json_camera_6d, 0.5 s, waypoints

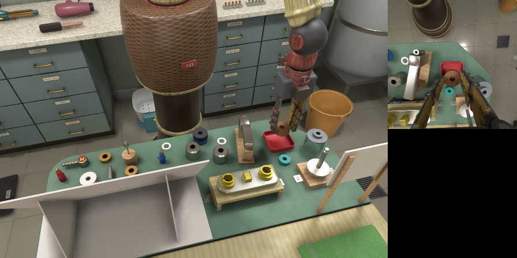R 264 -15 831, 3 70 72, 98 -18 13, 44. Base. Camera 682, -3 -69 -72
{"arm": {"position": [0.264, -0.015, 0.831], "rotation": [-0.219, -0.695, 0.684, 0.975, -0.178, 0.132], "gripper": 0.044}, "base": [0.000, 0.000, 0.000]}

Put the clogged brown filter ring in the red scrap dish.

{"arm": {"position": [0.265, 0.016, 0.863], "rotation": [-0.211, -0.697, 0.685, 0.977, -0.172, 0.126], "gripper": 0.041}, "base": [0.000, 0.000, 0.000]}
